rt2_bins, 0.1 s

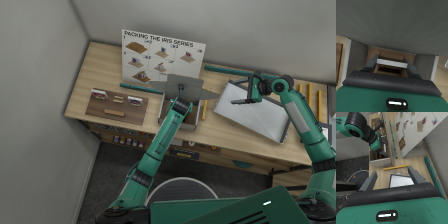R 596 -215 255, 18 69 -70, 97 -24 1, 90. L 615 21 66, 38 -8 -92, -23 -97 -1, 76. Base. Camera 163 126 1270, 33 -3 -94, -4 -100 2

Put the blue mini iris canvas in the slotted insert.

0 128 128 128 128 128 128 47 128 128 128 128 128 128 88 128 128 128
